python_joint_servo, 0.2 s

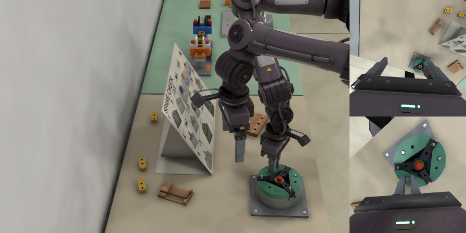R joints 93 21 -130 116 -53 -14 -137, 325 -90 91, 0 0 -100, 68 73 0, 15. L joints 123 19 -115 92 -76 31 159, 506 81 368, 0 0 -100, 0 -100 0, 110. Torso joints 891. Base. Camera 757 979 1161, -10 -79 -61, -98 16 -5
right.servo_j([1.627, 0.367, -2.266, 2.030, -0.931, -0.236, -2.392])
right.gripper.move(0.015)
left.servo_j([2.152, 0.336, -2.016, 1.600, -1.322, 0.536, 2.778])
left.gripper.move(0.110)
torso.move(0.891)
base.move(0.000, 0.000, 0.000)

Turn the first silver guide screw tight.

right.servo_j([1.626, 0.367, -2.267, 2.029, -0.931, -0.236, -2.391])
right.gripper.move(0.000)
